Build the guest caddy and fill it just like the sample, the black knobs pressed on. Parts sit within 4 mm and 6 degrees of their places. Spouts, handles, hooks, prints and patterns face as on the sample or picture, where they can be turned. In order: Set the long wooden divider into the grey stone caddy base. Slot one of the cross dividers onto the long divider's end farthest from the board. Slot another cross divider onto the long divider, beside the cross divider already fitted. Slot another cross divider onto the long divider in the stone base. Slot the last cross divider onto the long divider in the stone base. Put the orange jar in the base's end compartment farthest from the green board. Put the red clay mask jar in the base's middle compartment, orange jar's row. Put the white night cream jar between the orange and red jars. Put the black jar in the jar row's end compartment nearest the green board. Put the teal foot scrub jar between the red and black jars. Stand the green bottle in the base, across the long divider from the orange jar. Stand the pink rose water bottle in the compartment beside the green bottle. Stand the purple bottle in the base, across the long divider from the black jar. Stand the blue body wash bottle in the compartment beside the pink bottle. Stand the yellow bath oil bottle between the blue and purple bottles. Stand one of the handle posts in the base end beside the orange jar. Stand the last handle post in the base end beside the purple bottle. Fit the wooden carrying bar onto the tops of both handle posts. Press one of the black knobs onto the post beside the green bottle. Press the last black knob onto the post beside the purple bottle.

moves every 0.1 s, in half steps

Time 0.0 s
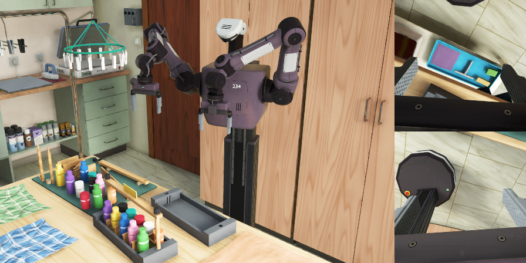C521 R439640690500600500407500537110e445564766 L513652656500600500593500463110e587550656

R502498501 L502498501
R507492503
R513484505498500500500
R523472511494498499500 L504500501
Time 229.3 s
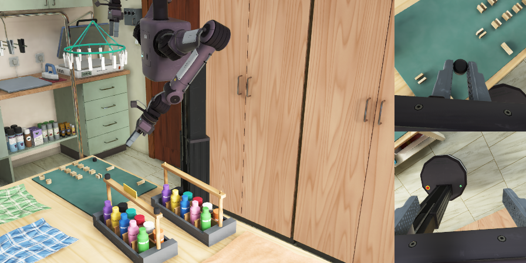C521 R387571799491599490462506592110e448523856 L425662647437577493489500599018e511550635

L574488413498466500500e530452542
L575488415500466500500e528458543
L575488415500466500500e521462538
L575488415500468500500e518468535
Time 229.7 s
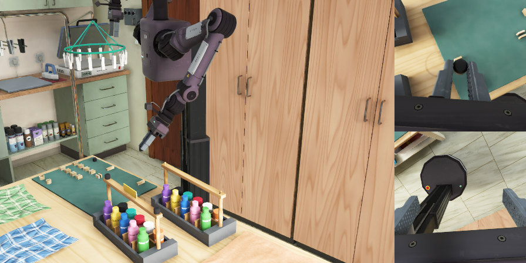C521 R387571799491599490462506592110e448523856 L443659625441577475461500592018e518538646

L575488415500468500500
L575486415498466500500
L577488415500466500500
L575488415500466500500e514490524
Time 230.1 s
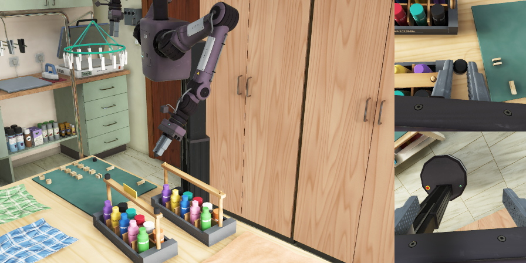C521 R387571799491599490462506592110e448523856 L458657608448577463441499581018e520535650

L575488415500466498500e513494522
L575486417500468498500e509496514
L577486416498468500500e509498510
L577486416498466500500e505504505
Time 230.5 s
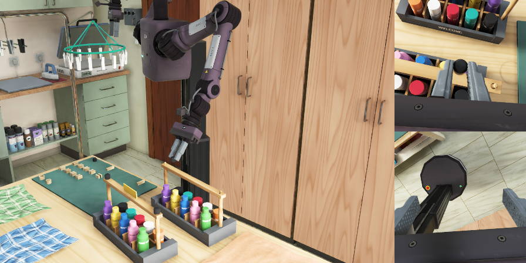C521 R387571799491599490462506592110e448523856 L475654589459577451423500564018e522534654

L578488418500466498500e504506501
L577486416500466498500e503508497
L576486419500466500500e503512493
L576486419500466500500e500514490
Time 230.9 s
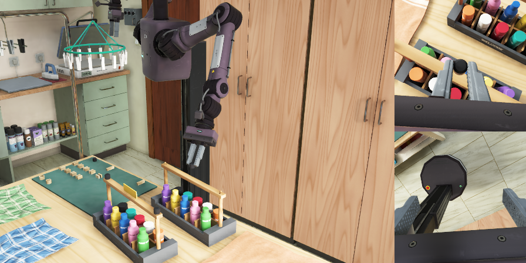C521 R387571799491599490462506592110e448523856 L492651571473577442409499542018e523536653

L578488418500466498500e499518486
L578494418500468498500
L573502424498468500500
L561518437498472500500
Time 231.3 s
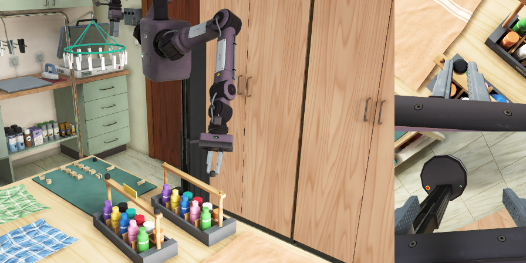C521 R387571798491599490462506592110e448523856 L508652553488577437402499518018e522541649

L547532454500480498500
L525534476500488498500
L509528494
L500516502
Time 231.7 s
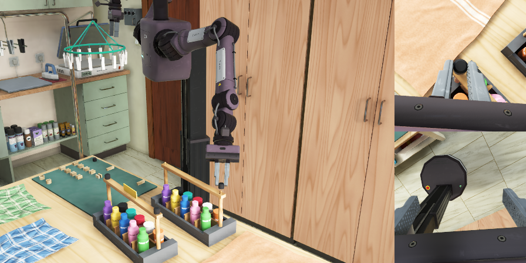C521 R387571798491599490462506592110e448523856 L513659547493577436401500511018e520548643

hold
hold
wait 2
L500498502
hold
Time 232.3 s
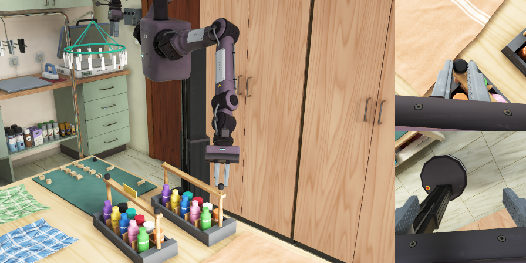C521 R387571798491599490462506592110e448523856 L513659547493577436401500511018e520549642

L499498504
hold
hold
hold
L501504504
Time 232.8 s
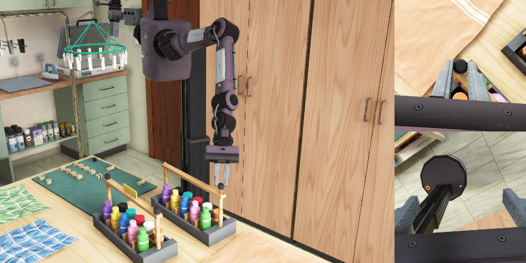C521 R387571799491599490462506592110e448523856 L513659548493577436401500511018e520548642

L499510504
L499512502
L500510502
L501510504
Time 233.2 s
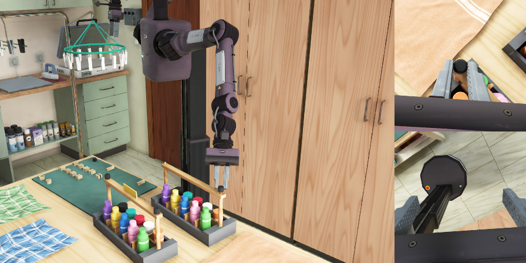C521 R387571798491599490462506592110e448523856 L513662548493577436401500511018e519550641

L501508504
L501504504
hold
hold
hold
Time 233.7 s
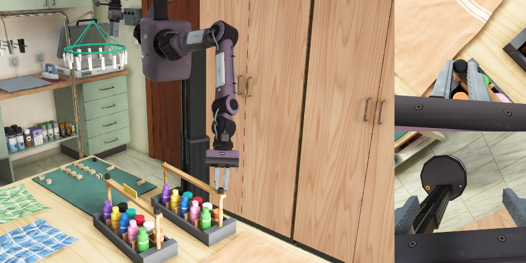C521 R387571799491599490462506592110e448523856 L513663548493577436401500511018e519551641

L501508504
L501518504
L499526504
L499534504
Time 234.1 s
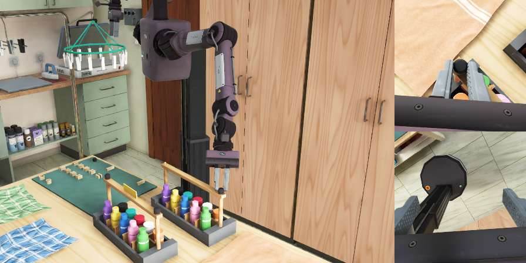C521 R387571800491599489462506592110e448523856 L513663548493575434401500511018e518552640

L499538502e496522491
L498542500e496522491
Le491518488
hold
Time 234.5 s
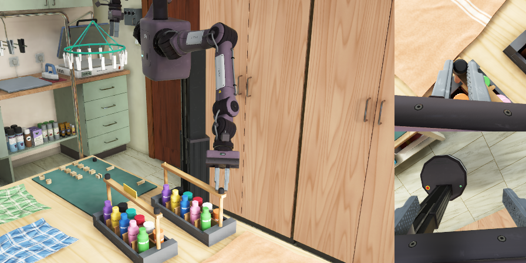C521 R387571801491599489462507592110e448523856 L513663548493574433401500511018e519554640

L498532500
L497522503
L496510501
L496498501
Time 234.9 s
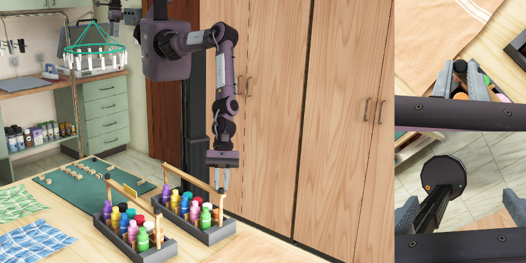C521 R387571799491599490462506592110e448523856 L513663548493576435401500511018e519552641

L498492500
L499490502
hold
L499492506
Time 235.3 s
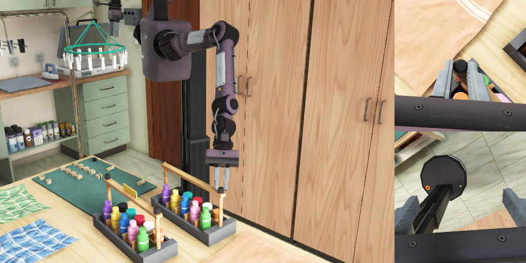C521 R387571798491599490462506592110e449523856 L513662548493577436401500511018e519551641

hold
hold
hold
L499504502
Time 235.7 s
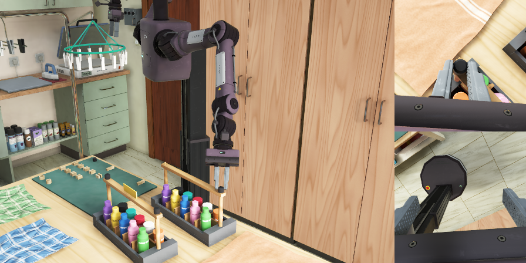C521 R387571798491599490462506592110e449523856 L513662548493576436401500511018e519551641

L499508504500500500516
L501506504
hold
hold
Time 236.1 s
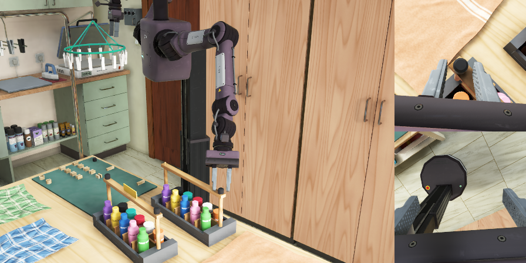C521 R387571799491599490462506592110e449523856 L513664548493576436401500511034e519551641

hold
hold
L499498502
hold
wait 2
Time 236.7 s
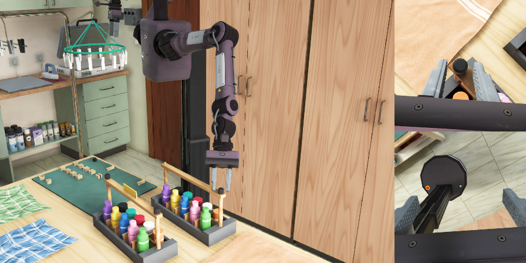C521 R387571799491599490462506592110e449523856 L513664548493576436401500511034e519551641

L500486502
L500470502
L497452505500502500500
L491438512500504500500
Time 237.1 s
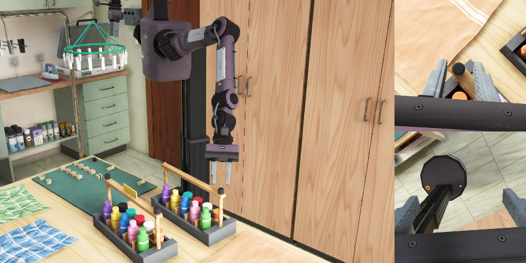C521 R387571798491599490462506592110e449523856 L512656549492577436401500512034e520548643

L471434533500512500500
L449440553500522500500e515448546
L434464569500530500500e513460540
L425490577500534502500e507472529
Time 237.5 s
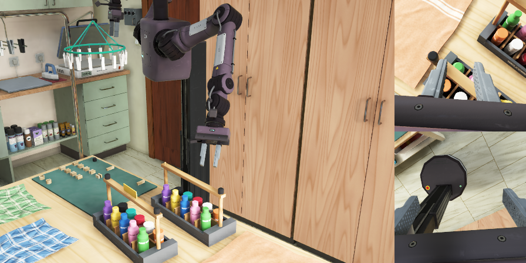C521 R387571799491599490462506592110e448523856 L501646561481577439404500529034e523537652

L422508580500536502500e502482518
L422516580500536500500e500488510
L422516582500536500500e499490506
L422516582500536500500
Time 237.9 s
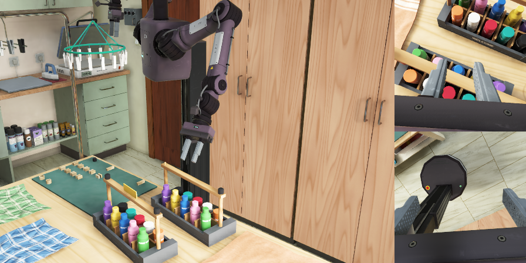C521 R387571798491599490462506592110e448523856 L484649578465577446416500554034e523533655

L423516584500536502500
L423516585500534502500
L423516584500534500500
L422516582500536500500e493506487
